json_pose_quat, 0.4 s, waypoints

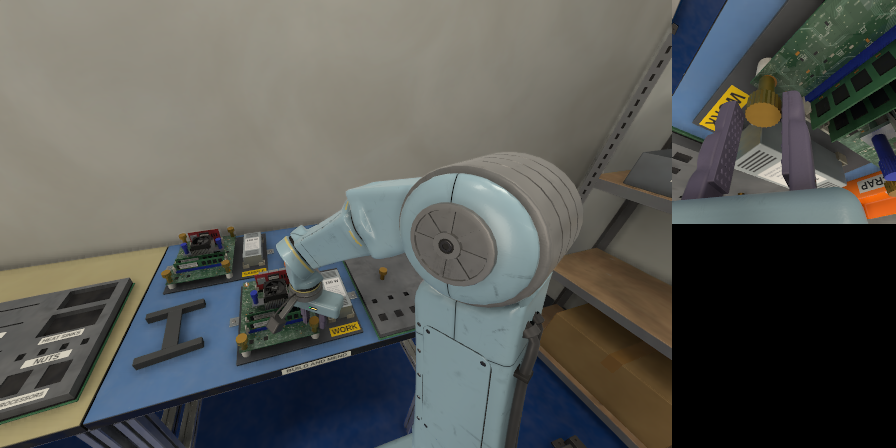R 389 121 46, 0 0 -100, 59 81 0, 30. Camera 26 160 526, 82 -23 -53, -28 -96 0
{"arm": {"position": [0.389, 0.121, 0.046], "rotation": [0.002, -0.309, -0.951, -0.001], "gripper": 0.030}}

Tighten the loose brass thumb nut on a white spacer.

{"arm": {"position": [0.378, 0.124, 0.046], "rotation": [0.002, 0.093, -0.996, 0.000]}}
